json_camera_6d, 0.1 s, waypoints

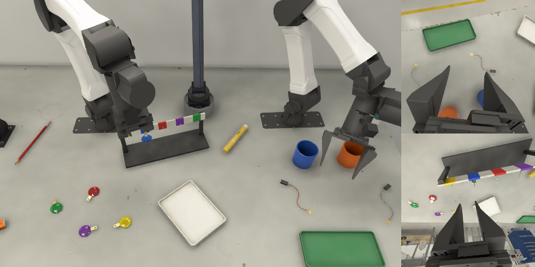R -164 -9 796, 11 77 63, 94 -28 18, 30. L 336 85 762, -32 92 21, -86 -38 33, 75. Camera 743, 0 -65 -76
{"right": {"position": [-0.164, -0.009, 0.796], "rotation": [-0.317, -0.576, 0.753, 0.942, -0.284, 0.179], "gripper": 0.030}, "left": {"position": [0.336, 0.085, 0.762], "rotation": [-0.385, 0.079, -0.919, -0.865, -0.378, 0.330], "gripper": 0.075}}

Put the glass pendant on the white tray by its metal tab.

{"right": {"position": [-0.154, -0.035, 0.810], "rotation": [-0.365, -0.525, 0.769, 0.929, -0.257, 0.266], "gripper": 0.030}, "left": {"position": [0.336, 0.085, 0.762], "rotation": [-0.385, 0.079, -0.919, -0.865, -0.378, 0.330], "gripper": 0.075}}
